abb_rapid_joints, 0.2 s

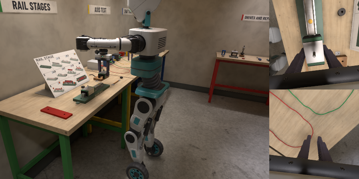R joints 97 78 -101 107 90 -86 -101, 405 -414 121, 0 0 -100, -77 -64 0, 22. L joints 90 37 -96 120 87 -85 1, 367 120 106, 0 0 -100, 99 15 0, 58. Torso joints 391. Base. Camera -499 1332 588, 40 -83 -38, -89 -45 5
T_ROB_R: MoveAbsJ [97.0,78.1,-100.7,106.9,90.3,-86.0,-100.8], vmax, fine, tool0;
T_ROB_R: g_MoveTo 22.5;
T_ROB_L: MoveAbsJ [89.9,37.1,-96.0,119.5,87.1,-85.0,1.0], vmax, fine, tool0;
T_ROB_L: g_MoveTo 57.8;
Set_torso [390.8];
Set_base [0.0,0.0,0.0];

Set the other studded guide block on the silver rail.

T_ROB_R: MoveAbsJ [97.1,78.2,-100.7,107.0,90.3,-86.1,-100.8], vmax, fine, tool0;
T_ROB_L: MoveAbsJ [88.0,33.6,-96.9,118.1,85.0,-83.9,0.5], vmax, fine, tool0;
T_ROB_L: g_MoveTo 47.7;
